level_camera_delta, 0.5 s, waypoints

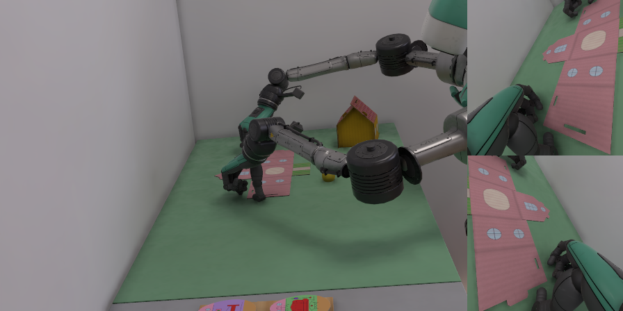R 2 599 2094, -3 100 -1, -78 -3 -62, 26, tips 16 19 106, 16 75 107, 6 43 74, -9 40 66, -21 39 60. L -36 598 1730, -4 100 4, 62 6 -78, 26, tips 16 -19 106, 16 -75 107, 6 -43 75, -10 -40 66, -21 -39 60. Base. Camera 1375, -3 27 96, 99 12 0

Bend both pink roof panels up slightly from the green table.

R497500493499501500501t500500501i500500500m500501501r500500500l500500500 L499501509500500500501t503500501i500500500m500500500r500500501l500500500 B500500500
